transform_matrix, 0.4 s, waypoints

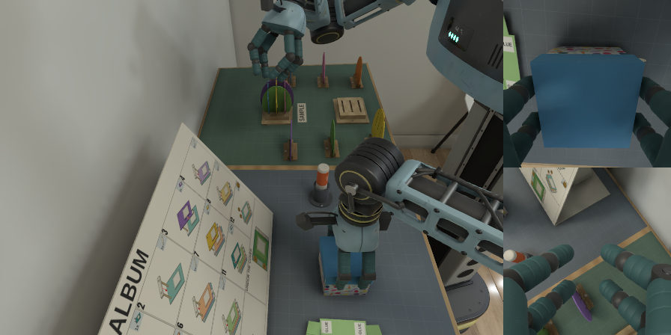R 463 -136 261, 44 37 -82, 65 -76 0, 21, tips 19 -19 131, 19 19 131, -19 19 131, -19 -19 131. L 424 204 70, 1 0 -100, -25 -97 0, 77, tips 19 46 131, 19 -47 131, -19 -47 132, -19 47 132. Base. Camera 612 460 600, -10 -70 -71, -97 22 -8
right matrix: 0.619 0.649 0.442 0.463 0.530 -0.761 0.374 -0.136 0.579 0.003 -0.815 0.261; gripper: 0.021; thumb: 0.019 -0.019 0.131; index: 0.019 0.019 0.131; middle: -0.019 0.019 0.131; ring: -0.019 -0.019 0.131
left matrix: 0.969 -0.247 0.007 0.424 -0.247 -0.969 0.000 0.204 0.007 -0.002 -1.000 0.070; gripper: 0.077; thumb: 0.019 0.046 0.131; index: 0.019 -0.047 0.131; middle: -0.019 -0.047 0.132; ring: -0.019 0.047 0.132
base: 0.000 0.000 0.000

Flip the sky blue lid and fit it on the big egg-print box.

right matrix: 0.619 0.649 0.442 0.464 0.530 -0.761 0.375 -0.136 0.579 0.002 -0.815 0.261; gripper: 0.022; middle: -0.019 0.020 0.131; ring: -0.019 -0.018 0.130
left matrix: 0.969 -0.248 0.008 0.424 -0.248 -0.969 0.001 0.205 0.007 -0.002 -1.000 0.063; gripper: 0.062; thumb: 0.019 0.043 0.132; index: 0.019 -0.043 0.132; middle: -0.019 -0.043 0.132; ring: -0.019 0.043 0.132
